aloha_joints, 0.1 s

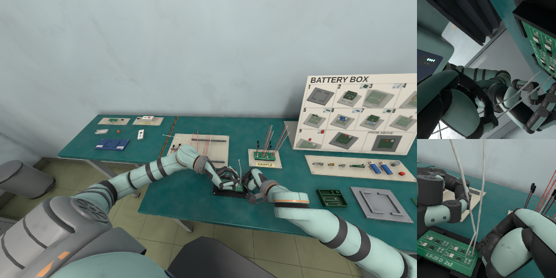R joints 50 31 -63 118 36 -69 105, 405 75 25, -9 54 -84, 96 27 7, 0, tips 18 37 68, 14 41 105, 5 37 63. L joints 15 47 -24 117 -65 63 -7, 378 83 106, 56 -83 -3, 83 56 -8, 0, tips 14 -34 91, 17 -44 92, 6 -37 55. Torso joints 195. Base. Head 29 39. Camera 163 42 533, 55 37 -75, 47 -88 -9
[0.258, 0.829, -0.418, 2.034, -1.130, 1.092, -0.121, 0.00, 0.014, -0.034, 0.091, 0.017, -0.044, 0.092, 0.006, -0.037, 0.055, 0.867, 0.548, -1.106, 2.066, 0.634, -1.207, 1.824, 0.00, 0.018, 0.037, 0.068, 0.014, 0.041, 0.105, 0.005, 0.037, 0.063, 0.195, 0.000, 0.000, 0.000, 0.498, 0.681]

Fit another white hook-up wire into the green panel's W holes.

[0.251, 0.836, -0.409, 2.035, -1.123, 1.101, -0.127, 0.00, 0.015, -0.038, 0.089, 0.017, -0.041, 0.090, 0.006, -0.037, 0.056, 0.866, 0.547, -1.109, 2.062, 0.632, -1.206, 1.823, 0.00, 0.018, 0.038, 0.068, 0.014, 0.041, 0.105, 0.005, 0.037, 0.063, 0.195, 0.000, 0.000, 0.000, 0.497, 0.681]
